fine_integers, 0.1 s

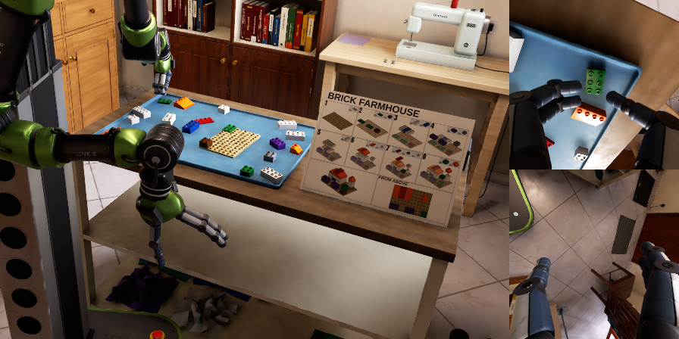R 307 -226 123, 52 -2 -86, 86 -3 52, 126, tips 0 -75 146, 12 74 147, -12 74 147. L 44 804 47, 0 0 -100, 11 99 0, 31, tips 0 25 129, 12 -24 130, -12 -24 131. Base. Camera 440 -1108 817, -1 87 -49, 100 5 7
30674,-22584,12250,19402,18809,5218,12610,0,-7487,14558,1152,7367,14673,-1151,7368,14672,4351,80420,4706,-1741,-31354,29,3142,0,2455,12915,1152,-2407,13026,-1151,-2387,13074,0,0,0

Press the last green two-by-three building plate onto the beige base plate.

30675,-22618,12237,19409,18812,5223,12610,0,-7483,14560,1152,7360,14675,-1152,7360,14675,4381,80417,4726,-1719,-31352,15,3139,0,2423,12882,1151,-2417,13017,-1152,-2401,13043,-10,-4,0
